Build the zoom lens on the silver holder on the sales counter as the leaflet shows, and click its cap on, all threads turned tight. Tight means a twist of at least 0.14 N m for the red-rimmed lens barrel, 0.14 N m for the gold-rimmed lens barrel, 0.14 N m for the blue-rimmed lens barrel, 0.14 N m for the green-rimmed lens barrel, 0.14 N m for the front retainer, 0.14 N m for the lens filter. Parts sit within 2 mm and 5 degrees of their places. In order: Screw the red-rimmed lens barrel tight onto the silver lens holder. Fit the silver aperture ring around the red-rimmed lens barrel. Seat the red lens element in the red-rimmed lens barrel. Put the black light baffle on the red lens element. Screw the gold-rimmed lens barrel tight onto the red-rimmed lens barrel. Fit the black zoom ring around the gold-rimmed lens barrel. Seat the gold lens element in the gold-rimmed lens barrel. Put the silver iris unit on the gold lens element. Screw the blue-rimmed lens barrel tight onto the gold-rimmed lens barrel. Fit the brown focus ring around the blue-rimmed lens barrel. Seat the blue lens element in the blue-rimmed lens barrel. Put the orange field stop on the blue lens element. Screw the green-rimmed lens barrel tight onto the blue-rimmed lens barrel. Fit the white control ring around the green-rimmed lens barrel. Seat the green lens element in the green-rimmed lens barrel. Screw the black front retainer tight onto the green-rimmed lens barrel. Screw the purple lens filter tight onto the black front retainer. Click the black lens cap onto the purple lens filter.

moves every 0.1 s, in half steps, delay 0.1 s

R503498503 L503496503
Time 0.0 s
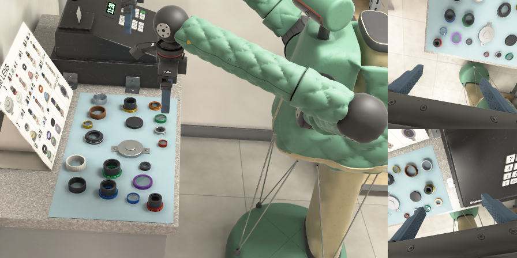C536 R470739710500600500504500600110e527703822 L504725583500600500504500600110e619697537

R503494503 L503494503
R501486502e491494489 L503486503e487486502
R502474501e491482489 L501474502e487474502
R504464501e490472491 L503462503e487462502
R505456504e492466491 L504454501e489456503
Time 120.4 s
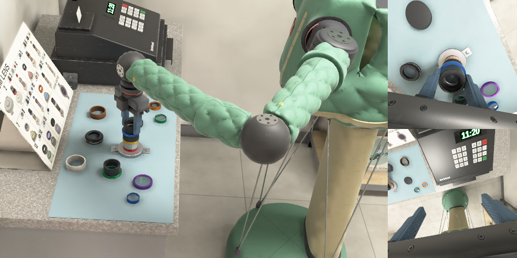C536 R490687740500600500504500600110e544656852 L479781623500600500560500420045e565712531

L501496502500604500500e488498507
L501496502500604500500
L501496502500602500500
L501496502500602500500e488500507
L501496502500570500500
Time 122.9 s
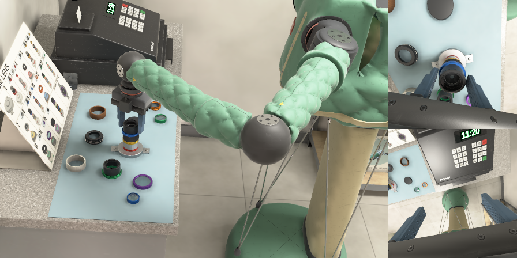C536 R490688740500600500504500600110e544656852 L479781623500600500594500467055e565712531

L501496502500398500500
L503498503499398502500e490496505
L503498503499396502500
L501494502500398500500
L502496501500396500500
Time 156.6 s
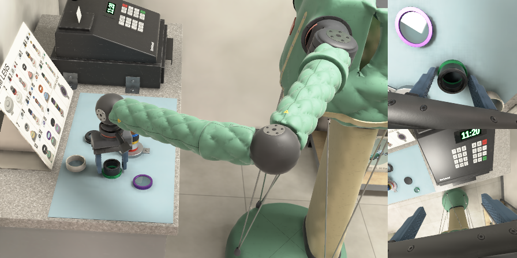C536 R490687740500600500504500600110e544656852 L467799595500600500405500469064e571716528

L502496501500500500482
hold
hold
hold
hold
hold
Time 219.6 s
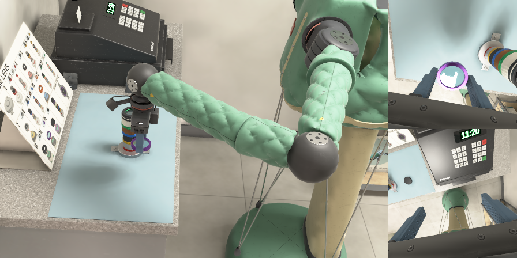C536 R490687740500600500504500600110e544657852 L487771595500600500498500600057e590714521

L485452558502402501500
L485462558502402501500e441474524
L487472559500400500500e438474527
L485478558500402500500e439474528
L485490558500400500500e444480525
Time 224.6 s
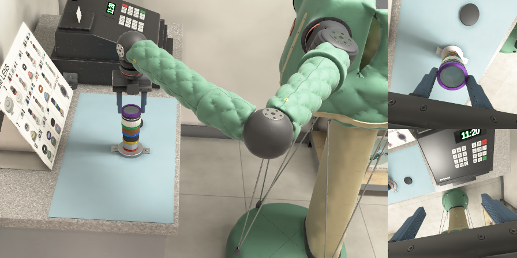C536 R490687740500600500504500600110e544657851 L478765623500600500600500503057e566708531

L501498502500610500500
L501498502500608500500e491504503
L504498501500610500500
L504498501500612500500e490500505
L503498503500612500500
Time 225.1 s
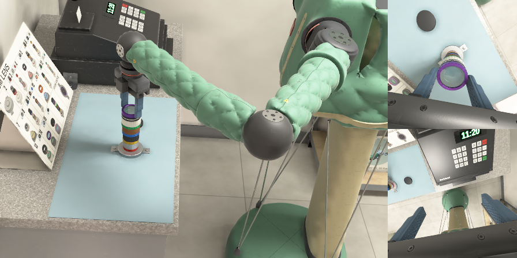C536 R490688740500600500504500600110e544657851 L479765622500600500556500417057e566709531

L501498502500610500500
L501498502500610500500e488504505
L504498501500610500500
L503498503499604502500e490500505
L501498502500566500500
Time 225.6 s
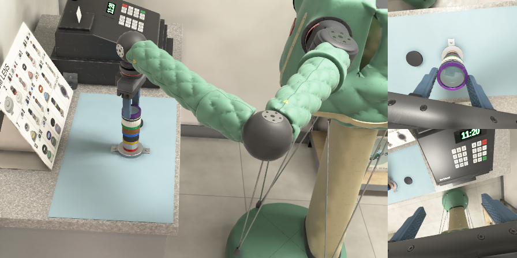C536 R490687740500600500504500600110e544656851 L479765622500600500461500408057e566709531

L501498502500526500500
hold
hold
L504498501500498500510
hold
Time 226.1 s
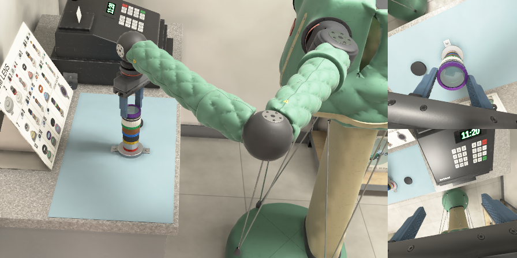C536 R490687740500600500504500600110e544657851 L478765623500600500443500418057e566709531

hold
L501496502
L501496502500492500500
L501496502500454500500
L503494503500412500500e490494505
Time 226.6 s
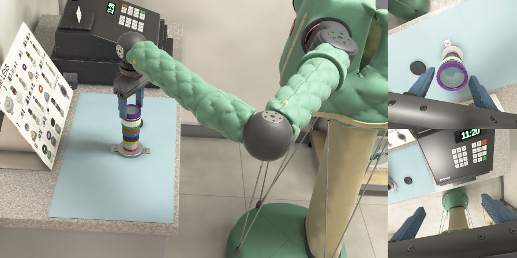C536 R490687740500600500504500600110e544657851 L478765622500600500448500414067e566709531

L503494503499392502500
L503496503499386502500
L504498501500388500500e488500507
L502496501500388500500
L501496502500388500500e488494507
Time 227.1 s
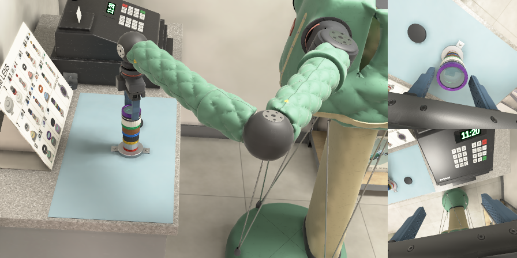C536 R490687740500600500504500600110e544657851 L479765622500600500543500410067e566709531

L503498503500388500500
L501496502500384500500
L501496502500388500500e488496507
L502496501500386500500
L504494501500386500500
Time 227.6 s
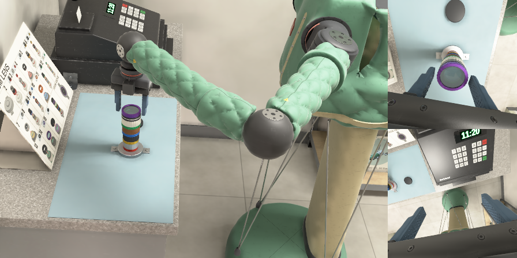C536 R490688740500600500504500600110e544657851 L478765623500600500600500492067e566708531

L503496503500388500500e488498507
L503496503500386500500
L501496502500386500500e490492505
L502496501500386500500
L501496502500386500500
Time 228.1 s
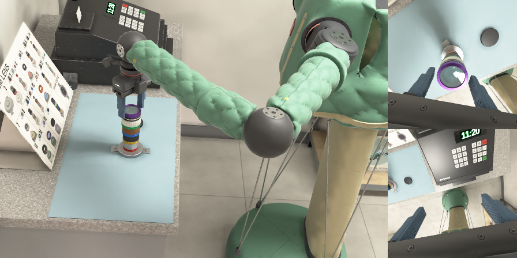C536 R490688740500600500504500600110e544657851 L478765622500600500558500581067e566707531

L503496503500394500500e488496507
L503496503500434500500
L503496503500474500500
hold
L502496501
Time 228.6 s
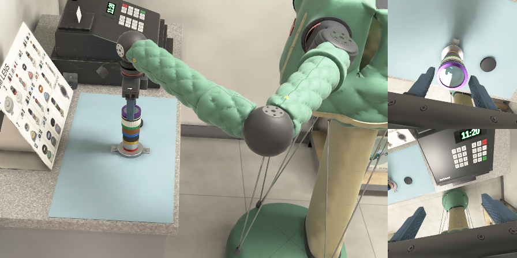C536 R490687740500600500504500600110e544657851 L479765623500600500500500600067e566706531

hold
hold
L503496503500500500487
hold
hold
hold
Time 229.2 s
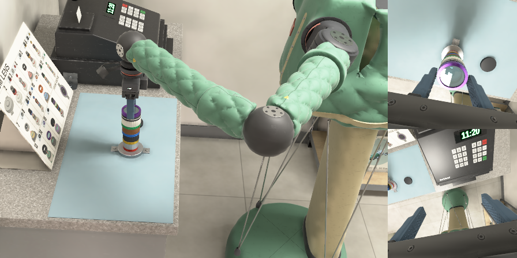C536 R490687740500600500504500600110e544657851 L479765622500600500501500600057e566706531

L501498502499524502500
L501498502500570500500
L504498501500602500496e490500505
L501498502500612500500
L501498502500612500500
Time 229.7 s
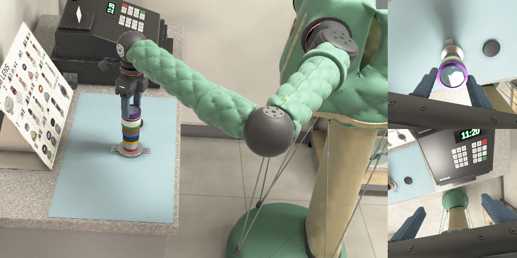C536 R490688740500600500504500600110e544657851 L479765622500600500552500586057e566707531

L503498503500612500500e491504503
L503498503500612500500
L503498503500614500500
L501498502500616500500e488506505
L502498501500614500500
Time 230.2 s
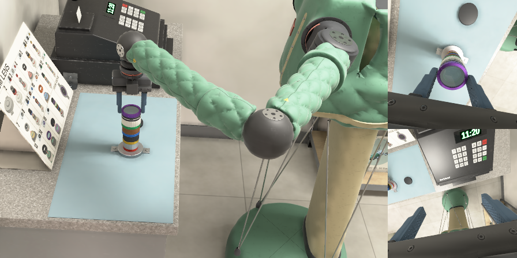C536 R490687740500600500504500600110e544657851 L478765622500600500600500499057e566708531

L503498503500612500500e488500507
L503498503500614500500
L503498503500614500500
L502498501500614500500e488502507
L504498501500614500500
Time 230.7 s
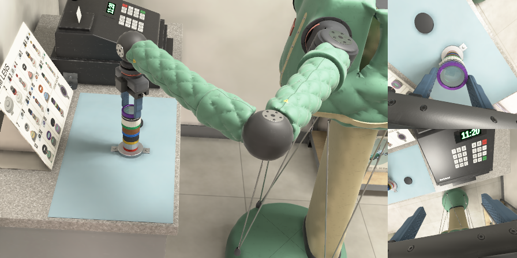C536 R490688740500600500504500600110e544657851 L478765623500600500551500414057e566709531

L503498503499616502500
L503498503499612502500e488502507
L501498502500614500500
L502498501500590500500
L504498501500546500500
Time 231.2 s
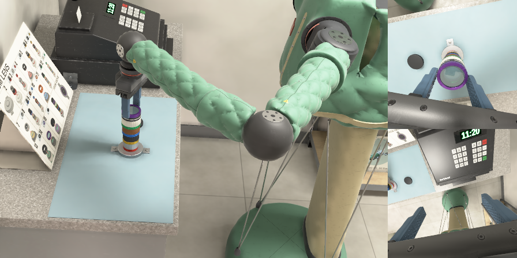C536 R490687740500600500504500600110e544656851 L478765623500600500452500412057e566709531

hold
L501498502498502499500
hold
hold
hold
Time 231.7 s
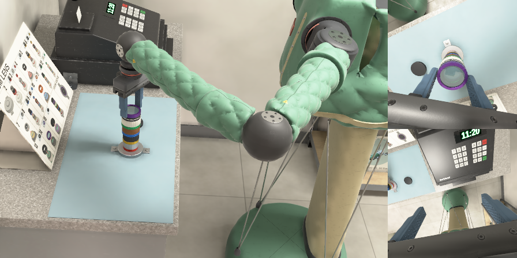C536 R490687740500600500504500600110e544656851 L478765623500600500443500418057e566710531

L504498501499500502510
hold
hold
hold
L501494502500474500500
L501494502500430500500e488496507
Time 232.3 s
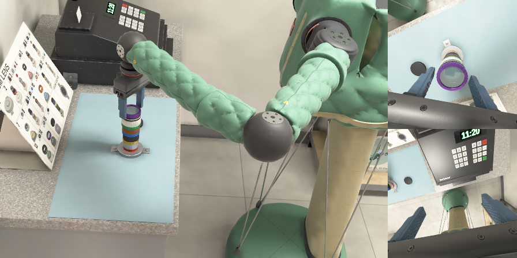C536 R490687740500600500504500600110e544657851 L479765622500600500443500418067e566710531

L501496502500398500500
L503496503500388500500e490494505
L503496503500386500500
L503496503500386500500e490496505
L504498501500386500500
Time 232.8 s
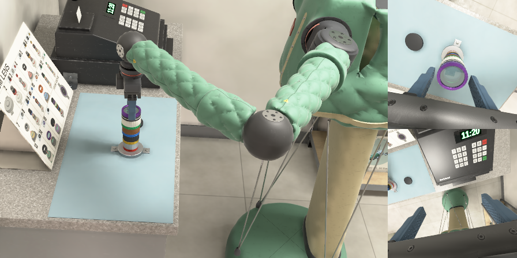C536 R490688740500600500504500600110e544657851 L478765623500600500523500403067e566709531

L502496501500386500500e490496505
L501496502500384500500
L501496502500386500500
L503496503500388500500e488498507
L504496501500386500500
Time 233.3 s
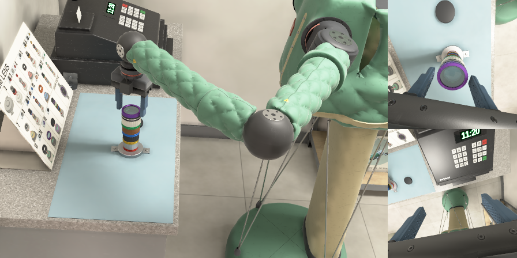C536 R490687740500600500504500600110e544657851 L478765622500600500595500470067e566709531

L503496503500386500500e490492505
L501498502500386500500
L501496502500386500500
L504498501500384500500e490496505
L504496501500386500500
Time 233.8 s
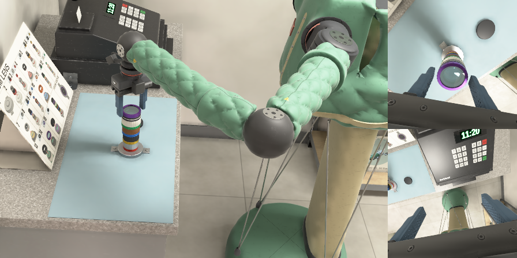C536 R490687740500600500504500600110e544657851 L478765623500600500574500567067e566708531

L501494502500388500500
L501496502500410500500e488496507
L501498502500456500500
hold
hold
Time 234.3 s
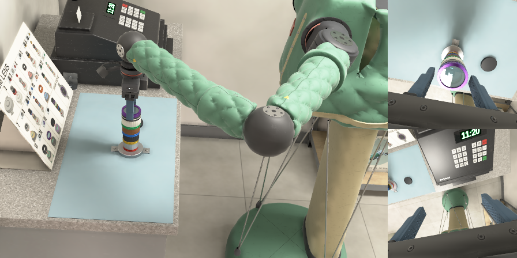C536 R490688740500600500504500600110e544657851 L478765622500600500502500600067e566706531

L504496501500500500500
hold
hold
L501496502500500500487
hold
hold
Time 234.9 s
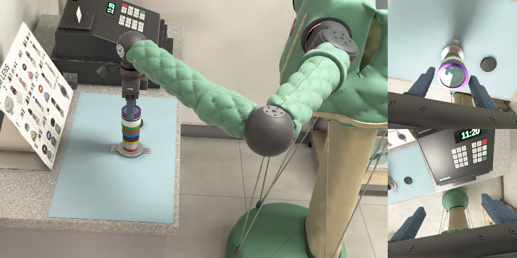C536 R490687740500600500504500600110e544657851 L478765622500600500501500600067e566706531

hold
hold
hold
L503496503500524500496
L503496503500566500500
L503496503500596500500e488506505
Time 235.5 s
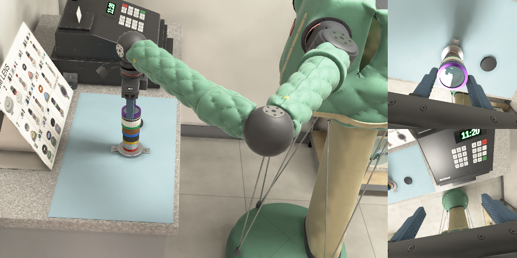C536 R490687740500600500504500600110e544657851 L478765622500600500507500600057e566706531

L503496503500606500500
L503496503500608500500e488498507
L503496503500606500500
L503496503500608500500
L504496501500608500500e488504507
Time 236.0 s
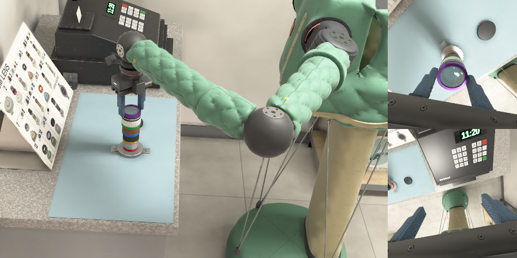C536 R490688740500600500504500600110e544657851 L478765623500600500584500554057e566707531

L504496501500606500500
L503496503500606500500
L503496503498608499500e488500505
L504496501498608499500
L504496501500608500500
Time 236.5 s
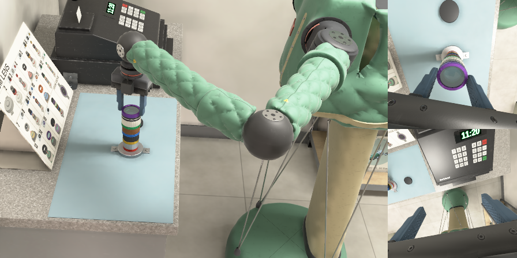C536 R490687740500600500504500600110e544657851 L479765623500600500592500460057e566708531

L504496501500606500500e488504507
L504496501500608500500
L504496501500608500500
L504496501500598500500e488502507
L504496501498576499500
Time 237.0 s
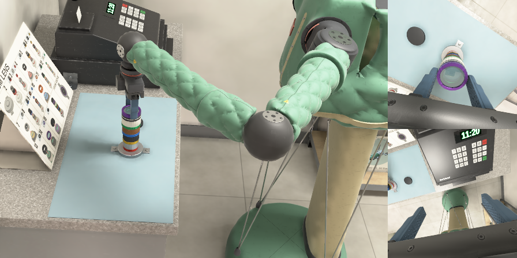C536 R490687740500600500504500600110e544657851 L479765622500600500518500402057e566709531

L504496501498550499500
L504496501500524500500
L501496502
hold
hold
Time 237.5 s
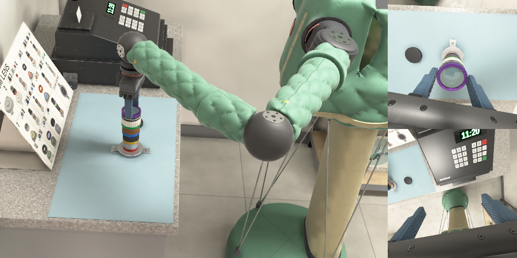C536 R490687740500600500504500600110e544657851 L479765622500600500480500402057e566709531

hold
hold
L501496504
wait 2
L501496502500502500514
hold
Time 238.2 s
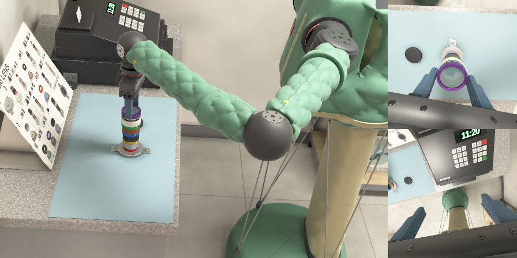C536 R490687739500600500504500600110e544657851 L479765622500600500480500402057e566709531

hold
hold
hold
L503490503
L503482505
L502460513
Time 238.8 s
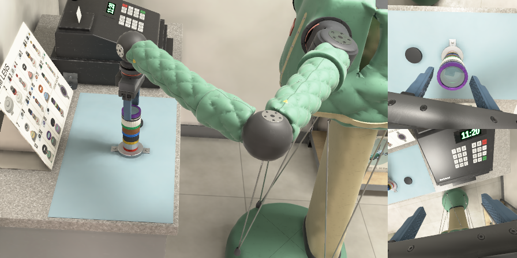C536 R490687740500600500504500600110e544657851 L479765623500600500479500402071e566709531

L501444525
L503448553499500502500e456476527
L503470580e441474537
L501504594e428484545
L501538592e428500545
